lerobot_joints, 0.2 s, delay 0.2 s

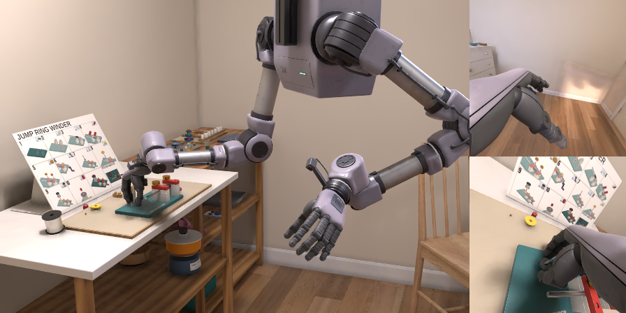R joints 5 5 86 -29 -76 67, 468 -396 43, -1 0 -100, 44 -90 0, 31, tips 15 24 124, 23 70 125, 5 70 126, -11 40 65, -27 37 58. L joints -58 14 126 -68 -41 147, 243 364 164, 72 -6 -69, -24 -95 -17, 96, tips 15 12 123, 26 -105 124, 5 -106 125, -16 -106 122, -40 -102 103. Torso joints 622. Base. Camera 700 1389 619, -30 -92 -24, -95 31 -2
{"right_j1.pos": 5.4, "right_j2.pos": 4.9, "right_j3.pos": 86.1, "right_j4.pos": -28.9, "right_j5.pos": -76.1, "right_j6.pos": 67.0, "right_grip.pos": 33, "right_thumb_x.pos": 14.7, "right_thumb_y.pos": 23.5, "right_thumb_z.pos": 124.0, "right_index_x.pos": 22.5, "right_index_y.pos": 69.7, "right_index_z.pos": 125.1, "right_middle_x.pos": 5.0, "right_middle_y.pos": 70.1, "right_middle_z.pos": 125.5, "right_ring_x.pos": -11.3, "right_ring_y.pos": 40.0, "right_ring_z.pos": 64.5, "right_little_x.pos": -27.0, "right_little_y.pos": 37.4, "right_little_z.pos": 57.6, "left_j1.pos": -58.3, "left_j2.pos": 13.8, "left_j3.pos": 125.7, "left_j4.pos": -67.9, "left_j5.pos": -40.7, "left_j6.pos": 147.3, "left_grip.pos": 100, "left_thumb_x.pos": 15.0, "left_thumb_y.pos": 12.0, "left_thumb_z.pos": 123.1, "left_index_x.pos": 25.9, "left_index_y.pos": -105.4, "left_index_z.pos": 124.4, "left_middle_x.pos": 5.0, "left_middle_y.pos": -106.2, "left_middle_z.pos": 125.3, "left_ring_x.pos": -16.1, "left_ring_y.pos": -106.4, "left_ring_z.pos": 121.7, "left_little_x.pos": -39.7, "left_little_y.pos": -102.0, "left_little_z.pos": 103.2, "t1.pos": 622.3, "forward.pos": 0.0, "left.pos": 0.0, "turn_left.pos": 0.0}

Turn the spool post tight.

{"right_j1.pos": -3.6, "right_j2.pos": 19.2, "right_j3.pos": 97.8, "right_j4.pos": 11.4, "right_j5.pos": -57.5, "right_j6.pos": 12.9, "right_grip.pos": 33, "right_thumb_x.pos": 14.8, "right_thumb_y.pos": 23.4, "right_thumb_z.pos": 124.0, "right_index_x.pos": 22.1, "right_index_y.pos": 69.8, "right_index_z.pos": 125.0, "right_middle_x.pos": 5.0, "right_middle_y.pos": 69.9, "right_middle_z.pos": 125.6, "right_ring_x.pos": -11.5, "right_ring_y.pos": 40.1, "right_ring_z.pos": 65.2, "right_little_x.pos": -27.0, "right_little_y.pos": 37.3, "right_little_z.pos": 59.3, "left_j1.pos": -58.2, "left_j2.pos": 13.7, "left_j3.pos": 125.7, "left_j4.pos": -68.0, "left_j5.pos": -40.7, "left_j6.pos": 147.3, "left_grip.pos": 100, "left_thumb_x.pos": 15.0, "left_thumb_y.pos": 11.9, "left_thumb_z.pos": 123.1, "left_index_x.pos": 25.9, "left_index_y.pos": -105.4, "left_index_z.pos": 124.4, "left_middle_x.pos": 5.0, "left_middle_y.pos": -106.2, "left_middle_z.pos": 125.3, "left_ring_x.pos": -16.1, "left_ring_y.pos": -106.4, "left_ring_z.pos": 121.7, "left_little_x.pos": -39.7, "left_little_y.pos": -102.0, "left_little_z.pos": 103.2, "t1.pos": 622.3, "forward.pos": -0.1, "left.pos": 0.0, "turn_left.pos": 0.0}
